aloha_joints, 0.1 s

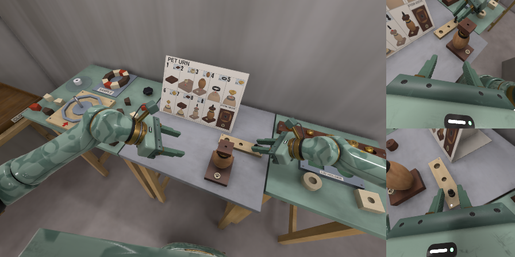R joints 54 56 -79 100 -101 27 -37, 499 -179 44, 40 64 -65, 85 -53 0, 31. L joints 26 46 -37 126 -132 68 -40, 409 96 138, 26 -72 -64, -94 -34 0, 62. Torso joints 335. Base. Head 8 52. Camera 141 11 571, 60 9 -79, 14 -99 0
[0.461, 0.804, -0.647, 2.192, -2.304, 1.187, -0.692, 0.57, 0.951, 0.983, -1.381, 1.737, -1.757, 0.466, -0.640, 0.29, 0.335, 0.000, 0.000, 0.000, 0.142, 0.914]

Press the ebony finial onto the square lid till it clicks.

[0.462, 0.804, -0.646, 2.194, -2.304, 1.188, -0.691, 0.57, 0.949, 0.967, -1.394, 1.717, -1.750, 0.443, -0.645, 0.29, 0.334, 0.000, 0.000, 0.000, 0.141, 0.914]
